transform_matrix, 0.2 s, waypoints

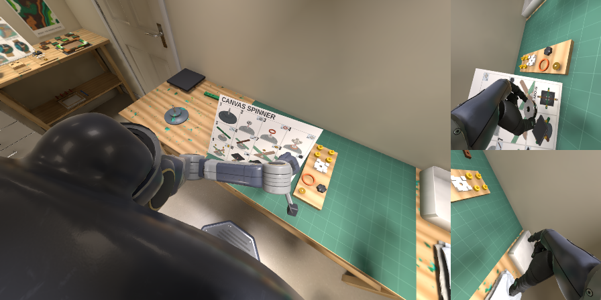R 482 -439 272, 8 -41 -91, 98 18 0, 72, tips 15 -12 123, 15 105 124, 6 44 75, -10 40 66, -21 39 60. L 412 9 141, 25 34 -91, -82 57 -1, 24, tips 14 -20 124, 16 -72 126, 6 -45 63, -10 -41 56, -22 -41 51. Base. Head 34 57. Camera 91 37 677, 45 30 -84, 56 -83 0
right matrix: -0.159 0.984 0.077 0.482 0.894 0.177 -0.411 -0.439 -0.418 0.003 -0.908 0.272; gripper: 0.072; thumb: 0.015 -0.012 0.123; index: 0.015 0.105 0.124; middle: 0.006 0.044 0.075; ring: -0.010 0.040 0.066; little: -0.021 0.039 0.060
left matrix: -0.516 -0.820 0.245 0.412 -0.746 0.572 0.342 0.009 -0.420 -0.006 -0.907 0.141; gripper: 0.024; thumb: 0.014 -0.020 0.124; index: 0.016 -0.072 0.126; middle: 0.006 -0.045 0.063; ring: -0.010 -0.041 0.056; little: -0.022 -0.041 0.051
base: 0.000 0.000 0.000
head: 0.596 1.000

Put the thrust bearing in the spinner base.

right matrix: -0.159 0.984 0.077 0.482 0.894 0.177 -0.412 -0.439 -0.419 0.003 -0.908 0.273; index: 0.015 0.106 0.124; little: -0.021 0.038 0.061
left matrix: -0.482 -0.845 0.231 0.403 -0.763 0.535 0.364 0.061 -0.431 -0.001 -0.902 0.143; gripper: 0.008; thumb: 0.015 -0.035 0.121; index: 0.017 -0.057 0.122; ring: -0.010 -0.043 0.056; little: -0.021 -0.041 0.051
